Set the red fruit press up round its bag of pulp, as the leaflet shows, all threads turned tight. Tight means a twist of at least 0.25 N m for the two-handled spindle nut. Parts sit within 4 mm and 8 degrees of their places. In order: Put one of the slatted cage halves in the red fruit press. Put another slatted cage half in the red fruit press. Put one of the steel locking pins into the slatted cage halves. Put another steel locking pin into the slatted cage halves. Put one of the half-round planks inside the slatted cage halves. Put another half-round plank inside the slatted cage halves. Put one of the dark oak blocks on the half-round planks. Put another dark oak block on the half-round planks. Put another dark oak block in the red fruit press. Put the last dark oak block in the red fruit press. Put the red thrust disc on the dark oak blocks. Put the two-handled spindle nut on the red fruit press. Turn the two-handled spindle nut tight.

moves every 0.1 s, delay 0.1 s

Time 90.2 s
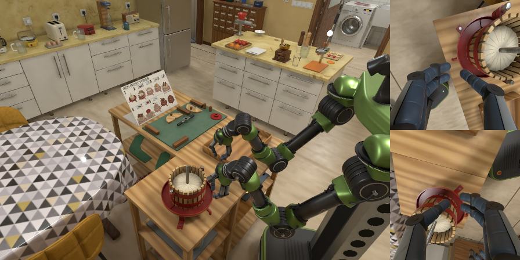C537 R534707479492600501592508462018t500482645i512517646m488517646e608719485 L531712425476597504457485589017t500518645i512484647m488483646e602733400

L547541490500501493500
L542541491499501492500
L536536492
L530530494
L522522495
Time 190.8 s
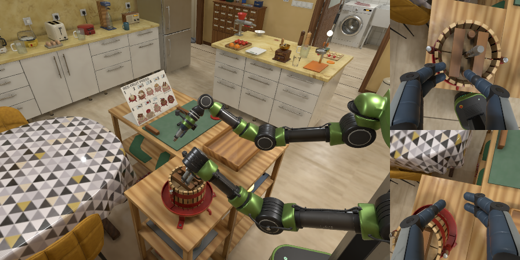C537 R481698506450586515535505593033t500474645i512524646m488524646e592685490 L501708439473594521559499581033t500526645i512475647m488476646e577701383

R504503522515483504500 L542518458502479493500
R504504523516484504500 L543520458502478493500
R504504523517484503500 L543520458502478494500
R504504523517485503500 L542520458502478494500
R504503523518485503500 L542519458502478494500
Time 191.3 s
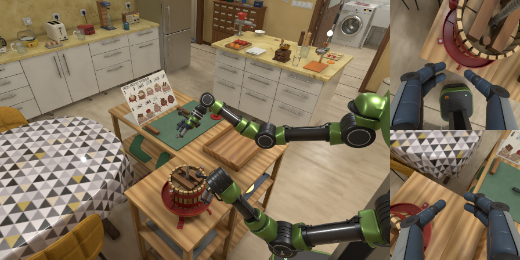C537 R482700517441578521511482598033t500474645i512524646m488524646e593685494 L520716421476596516529492595033t500526645i512475647m488475646e592722373

R505504523518486502500 L542519458501478494500
R507504523519486502500 L542519458501478494500
R510504523519487502500 L542520458501478494500
R513504521519487501500 L542520458501478495500
R516505520519488501500 L542519458501478495500
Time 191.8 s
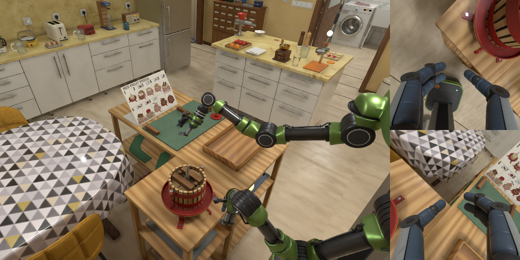C537 R485702528433569528491456589033t500474645i512524646m488524646e596688496 L538725402479597511495488599033t500526645i512475647m488475646e611736363

R519505518520488500500 L541518460501479496500
R523505517520489500500 L538517462500480496500
R527506515521489500500 L533515468500483497500
R532507514521490500500 L527512474500486497500
R536507512521491499500 L520508481500490498500
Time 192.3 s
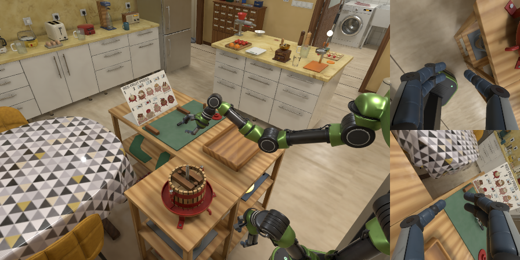C537 R494705536427559534477431568033t500474645i512524646m488524646e602700496 L555733385482598507465487593033t500526645i512475647m488475646e631743356

R540507509521491498500 L513505487499493499500
R544508506522492498500 L507503492
R549510504522492498500
R555512501522493496500
R559513499521493494500
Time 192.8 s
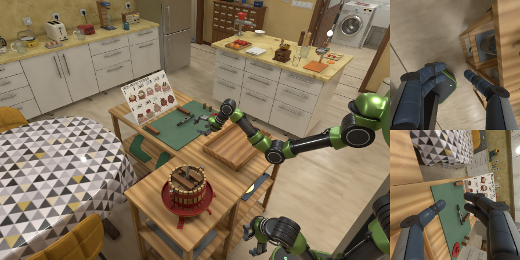C537 R513708540422548541467414538033t500474645i512524646m488524646e616718491 L559735381483598504458489590033t500526645i512475647m488475646e636743355

R562515495521494492500
R560515494519494492500
R543511495513496494500
R522505497
hold
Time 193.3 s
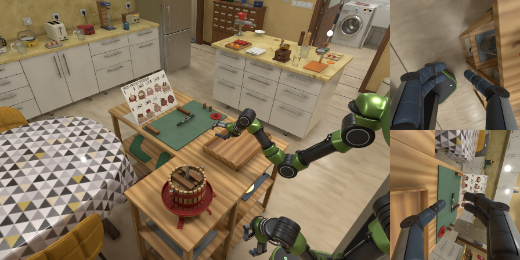C537 R536714538423543547456411511033t500474645i512524646m488524646e630730484 L559735381483598504458489590033t500526645i512475647m488475646e636743355

hold
hold
hold
hold
R523505496507498496500
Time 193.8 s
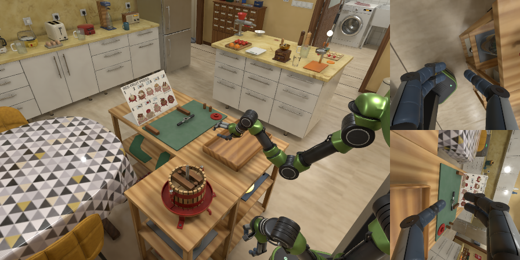C537 R537715538423544547456411511033t500474645i512524646m488524646e630730484 L559735381483598504458489590033t500526645i512475647m488475646e636743355

R544512493513496493500
R560517490518495490500
R562517490519494489500
R557516491519494488500
R550515494518494487500
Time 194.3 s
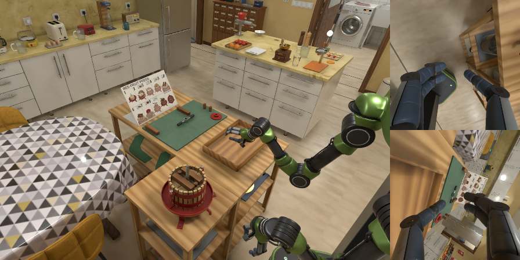C537 R559721534425543551444418486033t500474645i512524646m488524646e649740474 L559735381483598504458489590033t500526645i512475647m488475646e636743355

R541512498517494486500
R534509501516494484500
R528507504515493483500
R525506504514493482500
R523505504513493482500
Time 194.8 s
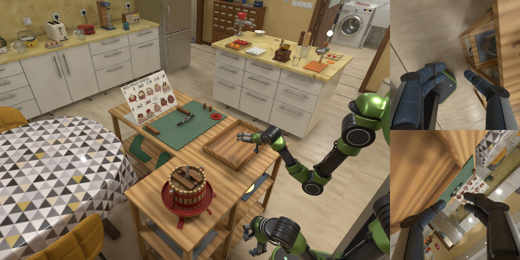C537 R574726535430547554430440462033t500474645i512524646m488524646e660743468 L559735381483598504458489590033t500526645i512475647m488475646e636743355

R522504504513492482500
R522505503512491482500
R522504502512491483500
R522504501511491483500
R521504501511490483500
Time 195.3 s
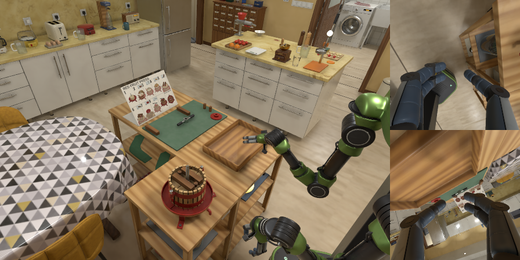C537 R584728536437555554424469443033t500474645i512525646m488524646e667744465 L559735381483598504458489590033t500526645i512475647m488475646e636743355

R520505500511489482500
R520504500510489482500
R520504499509489482500
R519503500507489482500
R517503499504489481500
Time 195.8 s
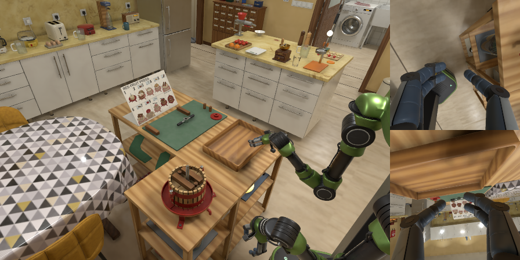C537 R593730536445565553431499428033t500474645i512525646m488524646e674745462 L559735381483598504458489590033t500526645i512475647m488475646e636743355

R515502500501489481500
R514502500498489480500
R514502501496489480500
R514502500495489480500
R514502501495489481500 L501499500
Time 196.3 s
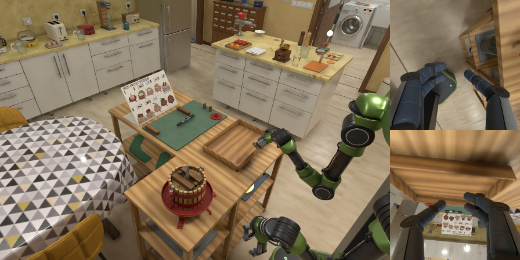C537 R599732536459581542447516417033t500474645i512525646m488524646e670744464 L559735381483598504458489590033t500526645i512475647m488475646e636743355

R514502500494488482500
R514502501494487482500
R514502500493486483500
R514502500492486483500
R513502500492487485500
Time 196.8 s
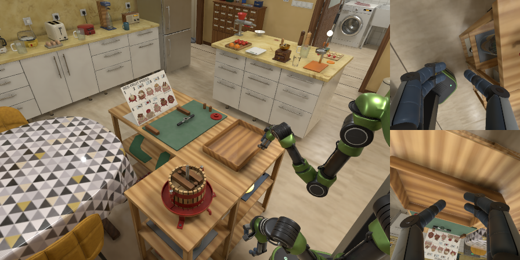C537 R605734536475593527470519406033t500474645i512525646m488524646e665744468 L559735381483598504458489590033t500526645i512475647m488475646e636743355

R512502501492488487500
R510502501493490490500
R508501501495492492500
R505500500496495495500
R503500499498497497500
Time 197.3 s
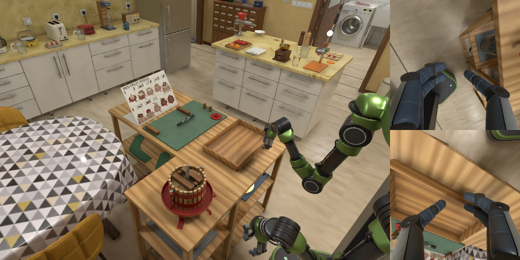C537 R610735536488598514487513402033t500474645i512525646m488524646e661743472 L559735381483598504458489590033t500526645i512475647m488475646e636743355

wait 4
R501499500
hold
L501500500
hold
hold
B499499501
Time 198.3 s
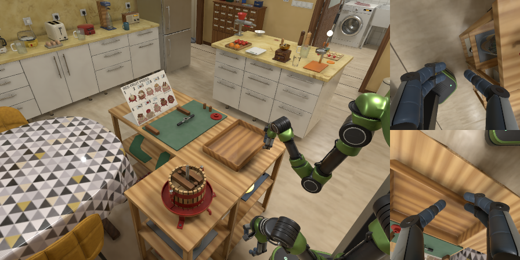C537 R610735536488598513488512401033t500474645i512525646m488524646e661743472 L559735381483598504458489590033t500526645i512475647m488475646e636743355

B497496503
B494492507
R502500501 B490488510
B487484514
B483480517
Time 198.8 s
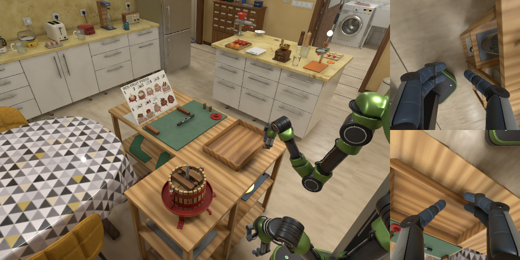C537 R611735538488598513491512401033t500474645i512525646m488524646e664743476 L564735381483598504455489589033t500526645i512475647m488475646e642743358

B480476521
B477472524
B475468527
B472464530
B470461533
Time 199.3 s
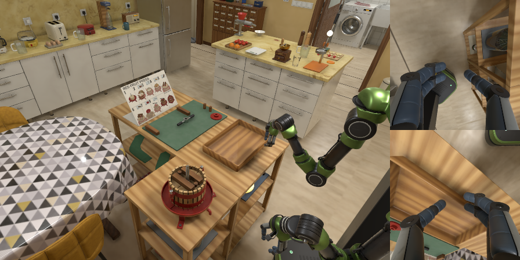C537 R614735543487598512500512401033t500474645i512525646m488524646e673743486 L582735383483598502447489584033t500526645i512475647m488475646e662743367

B467458536
B465455539
B463452541
B461449543
B459447545
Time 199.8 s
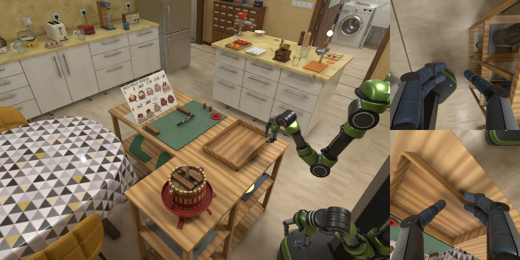C537 R617735553485598510514512402033t500474645i512525646m488524646e684743505 L609735389482598500435489576033t500526645i512475647m488475646e690743385

B458445546
B457443547
L500500500 B456442549
B455441550
B454440551
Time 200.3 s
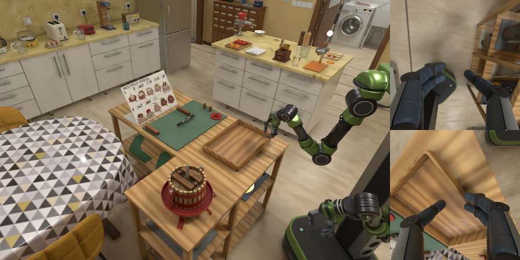C537 R620735565484598507532512406033t500474645i512525646m488524646e694743529 L641735402483598497423489563033t500526645i512475647m488475646e721743413

B453439551
B454439551
B454439551
B454439551
B455440550
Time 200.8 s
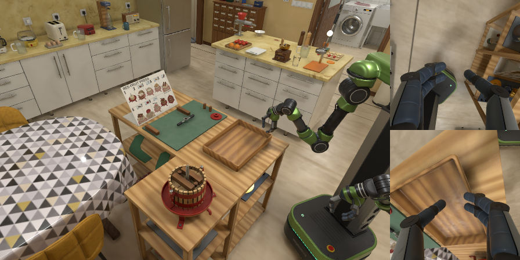C537 R620735578483598504549512414033t500474645i512525646m488524646e699743557 L671735422484598493413489547033t500526645i512475647m488475646e748743448

B456442549
B456443548
L501500500501500500500 B457445547
R501499500 B459446545
B461449543
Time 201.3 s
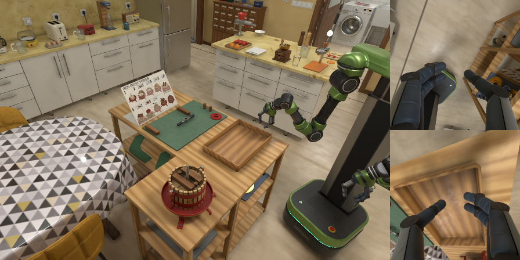C537 R618735589482598501562512422033t500474645i512525646m488524646e700743578 L694735444485598491406488533033t500526645i512475647m488475646e764743477

B462451542
B464454539
B467457537
L501499500 B469460534
B471463531
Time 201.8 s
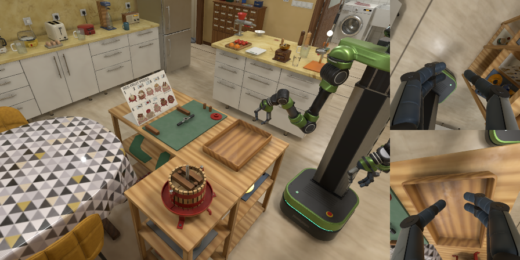C537 R615735599482598498574512433033t500474645i512525646m488524646e697743604 L712735468486598489402488517033t500526645i512475647m488475646e778743515

B474467528
B477471525
B480475522
B483479518
B486483515
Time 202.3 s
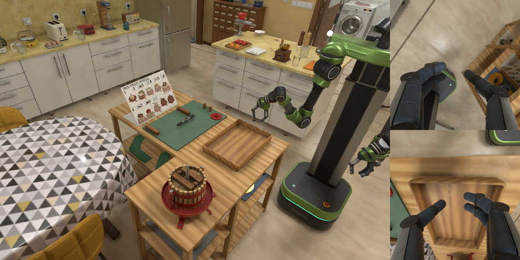C537 R612735605483598497579512440033t500474645i512525646m488524646e693743617 L721735483487598488401488509033t500526645i512475647m488475646e782743536

B489487511
B493491508
B496495504
hold
hold
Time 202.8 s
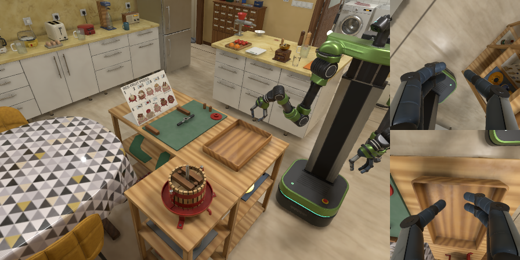C537 R611735606483598496581512442033t500474645i512524646m488524646e692743620 L723735487488598488401488506033t500526645i512475647m488475646e783743542

hold
hold
hold
hold
B499496501
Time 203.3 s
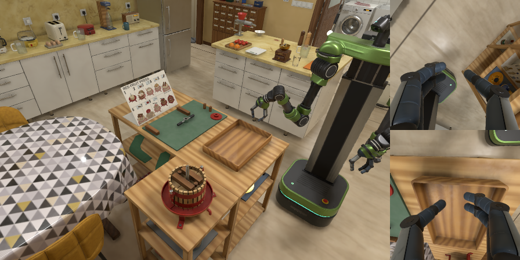C537 R611735606483598496581512442033t500474645i512525646m488524646e692743620 L723735487488598488401488506033t500526645i512475647m488475646e783743542

B497489503
B495480506
B493471508
B491463510
B489456512
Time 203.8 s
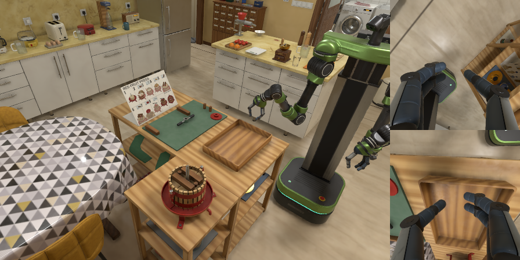C537 R605735612483598496582512444033t500474645i512525646m488524646e685743629 L719735496488598488401488504033t500526645i512475647m488475646e777743552

B488451513
B487445515
B486440516
B484436518
B484433518
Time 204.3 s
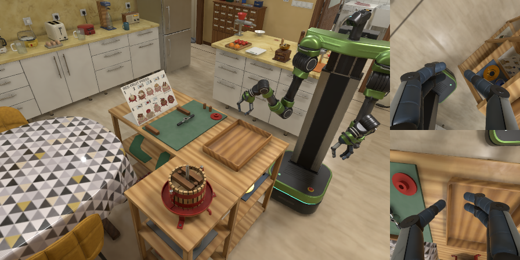C537 R586735628483598495585512449033t500474645i512525646m488524646e666743649 L707735518489598487401488498033t500526645i512475647m488475646e762743578

B483431519
B483430519
B483430519
B484431519
B484433518
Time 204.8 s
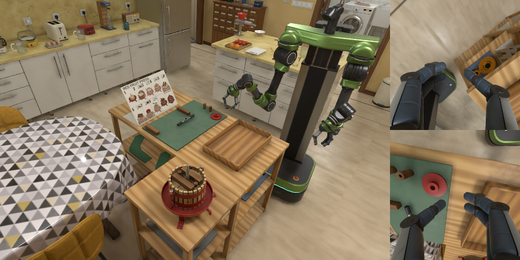C537 R563735647483598494588512455033t500474645i512524646m488524646e640743673 L691735546490598486401488491033t500526645i512475647m488475646e742743609

B485437517
B486441516
B487446515
B488452514
B490459512
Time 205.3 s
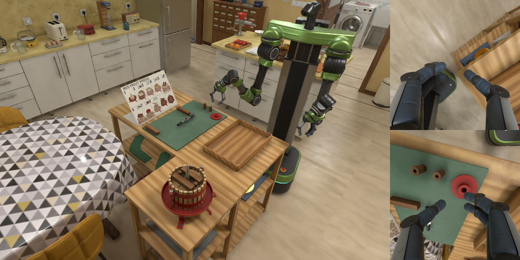C537 R542735661484598493591512460033t500474645i512524646m488524646e618743691 L676735567491598485402488485033t500526645i512475647m488475646e723743633

B492466509
B494473507
B495482505
B497490503
hold
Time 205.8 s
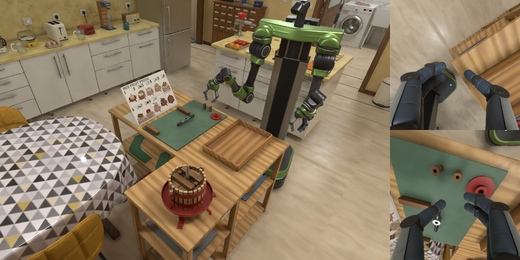C537 R533735666484598492592512462033t500474645i512524646m488524646e609743698 L669735575491598485402489483033t500526645i512475647m488475646e715743642

B499496500
B498491500
B496485500
B495480500
B493475500
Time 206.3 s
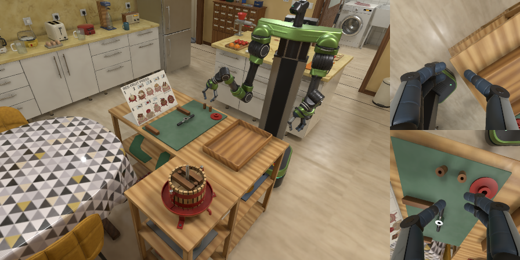C537 R529735669484598493592512462033t500474645i512525646m488524646e604743702 L666735579491598485402488483033t500526645i512475647m488475646e711743646

B492470500
B491466500
B490462501
B489458501
B487453501
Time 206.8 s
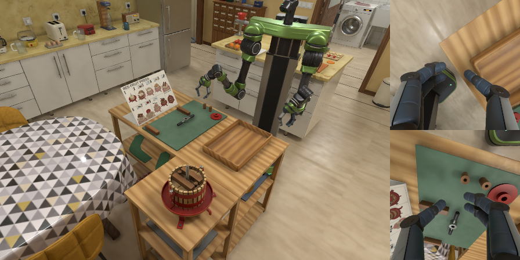C537 R515735682484598493592512462033t500474645i512525646m488524646e590743715 L652735592491598485402488483033t500526645i512475647m488475646e697743660

B486449500
B485446500
B485443501
B484439501
B483436501
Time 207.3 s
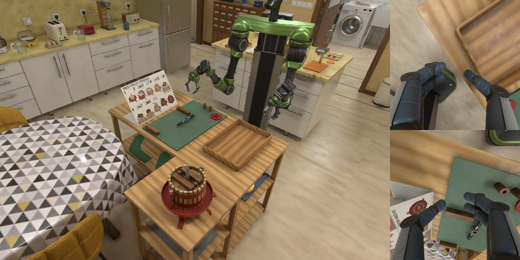C537 R493735703484598492592512463033t500474645i512525646m488524646e568743736 L630735613491598485402488483033t500526645i512475647m488475646e674743680

B482434501
B482432501
B481430500
B481429500
B481428501
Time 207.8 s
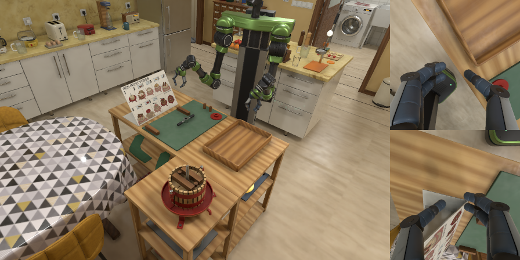C537 R465735728484598492592512463033t500474645i512525646m488524646e540743761 L602735639491598485402488482033t500526645i512475647m488475646e647743706

B481427501
B480426501
B480426501
B480426501
B480426501
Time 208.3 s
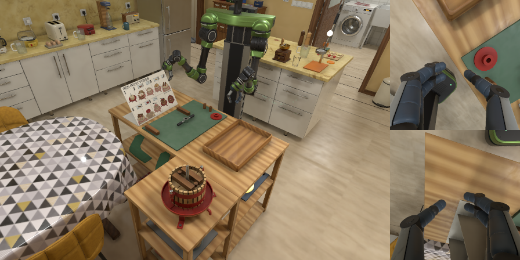C537 R435735755484598492592512463033t500474645i512525646m488524646e510743788 L572735666491598485402488482033t500526645i512475647m488475646e617743734

B481427501
B481429501
B482431500
B482433500
B483435501
